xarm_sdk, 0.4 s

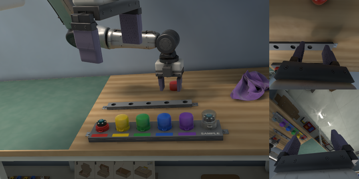R 446 49 383, 0 0 -100, 0 -100 0, 94. L 252 549 65, 0 -1 -100, 95 31 0, 54. Base. Camera 752 -289 500, -57 71 -41, 80 58 -11
right.set_servo_cartesian([446.2, 49.4, 382.5, -180.0, 0.0, 0.0])
right.set_gripper_position(850)
left.set_servo_cartesian([251.6, 549.4, 64.9, -179.8, 0.3, 107.8])
left.set_gripper_position(489)
base.move(0.0, 0.0, 0.0)

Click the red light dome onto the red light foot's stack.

right.set_servo_cartesian([446.5, 49.5, 382.4, -180.0, 0.0, 0.0])
left.set_servo_cartesian([212.5, 640.0, 62.9, -179.8, 0.1, 107.8])
